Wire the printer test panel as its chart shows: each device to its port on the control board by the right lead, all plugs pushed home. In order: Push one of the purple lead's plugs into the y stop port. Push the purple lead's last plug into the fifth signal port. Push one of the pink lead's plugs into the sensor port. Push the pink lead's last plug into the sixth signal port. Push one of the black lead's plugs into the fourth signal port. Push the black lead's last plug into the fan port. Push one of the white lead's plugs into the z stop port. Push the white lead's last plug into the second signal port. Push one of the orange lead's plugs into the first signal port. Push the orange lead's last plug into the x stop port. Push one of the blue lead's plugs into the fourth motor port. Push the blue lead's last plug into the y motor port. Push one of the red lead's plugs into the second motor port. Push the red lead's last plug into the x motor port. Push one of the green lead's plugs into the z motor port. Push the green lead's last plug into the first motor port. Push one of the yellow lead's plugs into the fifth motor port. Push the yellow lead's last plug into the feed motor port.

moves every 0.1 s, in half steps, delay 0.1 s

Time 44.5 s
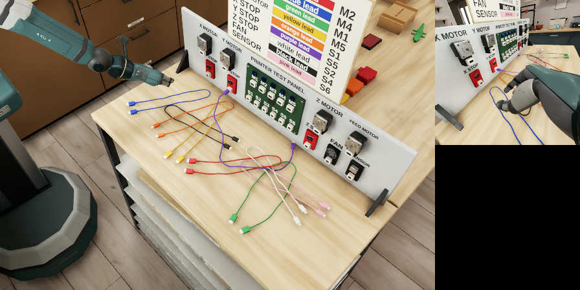C551 R453725504543568559581500441013t515527625i515567625m506543575e338637478

B530500503
B538500504
B546500505
B553500505
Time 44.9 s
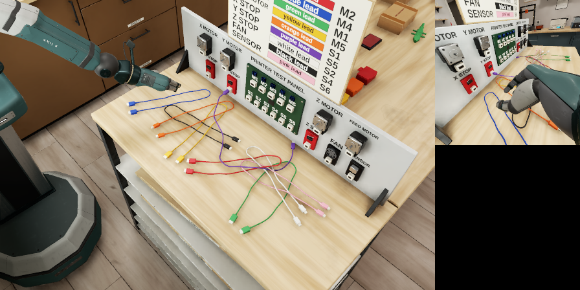C551 R459725498543568559581500442013t515527625i515567625m506543575e345637469

B559500506
B563500507
B567501507
B571501507
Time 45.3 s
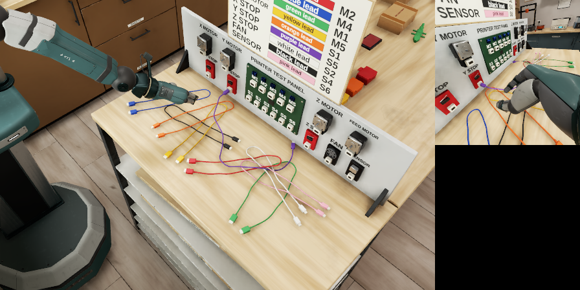C551 R476725481542568560582500443013t515527625i515567625m506543575e362637453

B572501506
R500500498 B573500506
B572500506
B571501507
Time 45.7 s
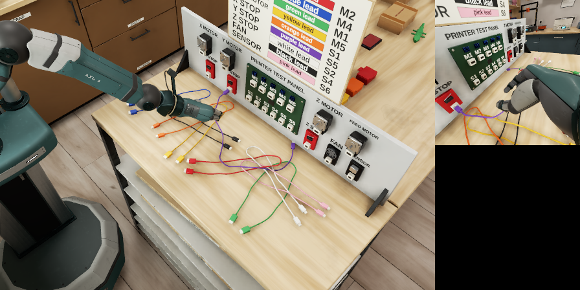C551 R496725463540568561583500445013t515527625i515567625m506543575e382637432

B568501507
B564500505
B559500504
B554500506
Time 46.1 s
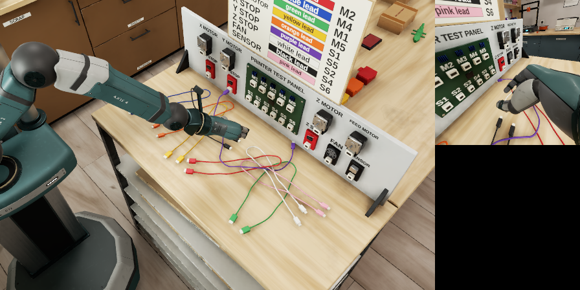C551 R516725446539568562584500446013t515527625i515567625m506543575e402637413

B547500506
B540500504
B532500503
B523500502
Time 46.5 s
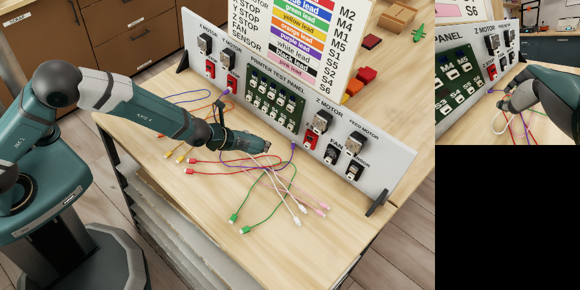C551 R529726435538568562585500447013t515527625i515567625m506543575e417637399

B514500501
hold
hold
hold
